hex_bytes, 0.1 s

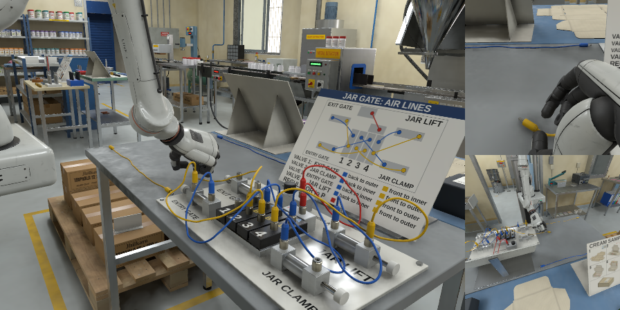R -112 358 1036, -19 82 55, 94 0 33, 11, tips 24 44 155, 25 90 157, 9 62 105, -14 57 94, -30 56 84. Base. Camera 390, 1 29 96, 100 -2 0

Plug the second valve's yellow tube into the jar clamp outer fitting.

81781783C7AA801883EBC800800800800800800800800800800800800800800800800800800
